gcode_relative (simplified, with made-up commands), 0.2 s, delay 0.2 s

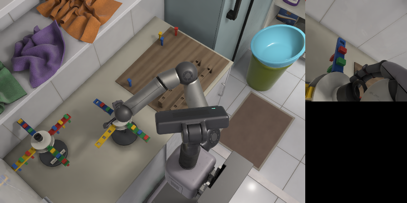R 448 -25 1007, -1 0 -100, 86 -50 -1, 37, tips 12 14 104, 20 64 105, 6 64 105, -8 34 56. Base. Camera -102 329 2282, 32 -35 -88, -78 -63 -4

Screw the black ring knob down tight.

G91 G1 X0.0 Y0.0 Z0.0 A0.1 B0.2 C21.7 S35.6
M100 (thumb) 0.5 1.7 0.0
M100 (index) 0.0 -2.2 0.0
M100 (middle) 0.0 -2.6 0.0
